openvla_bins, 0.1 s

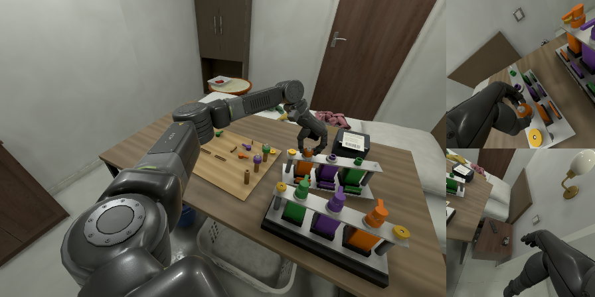R 490 244 3, 3 78 62, 81 -38 45, 96, tips 15 -12 123, 21 106 124, 4 106 125, -13 107 122, -28 104 102. L 299 5 652, 3 79 62, -97 -14 22, 24, tips 20 -27 124, 24 -68 126, 5 -64 125, -10 -40 58, -21 -40 53. Base. Head 54 37. Camera 1398, -3 -78 -62

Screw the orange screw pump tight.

128 128 128 128 128 128 255 128 128 128 128 128 128 128 128 128 128 128 128 128 128 128 129 128 128 128 134 131 23 130 135 130 129 124 129 128 125 129 128 128 129 128 129 129 128 128 128 128 128
